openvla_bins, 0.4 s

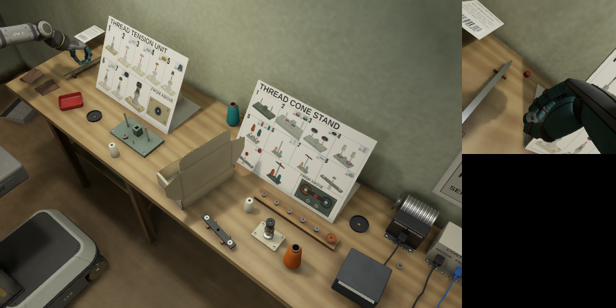R -599 -378 1601, 1 63 78, 83 -44 35, 13, tips 12 25 105, 20 51 106, 5 49 105. Base. Camera 1108, 0 -63 -78

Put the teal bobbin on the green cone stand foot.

162 160 80 127 146 149 1 128 128 128 128 128 128 128 128 128 128 128 128
